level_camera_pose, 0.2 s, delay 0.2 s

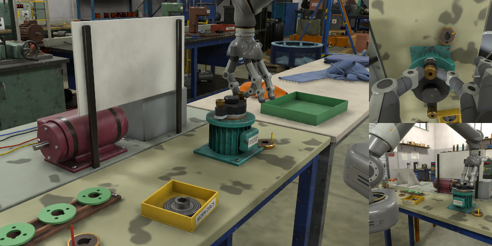R 193 297 1255, 0 100 0, 73 0 -69, 21, tips 0 -24 175, 30 95 177, 0 20 177, -30 96 176. Camera 495, 0 31 95, 100 -1 0
R548574564500600500573500431021t500500500i500500500m500500500r500500500

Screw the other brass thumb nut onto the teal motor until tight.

R548574564499600500556500417006t500528487i500500499m500457476
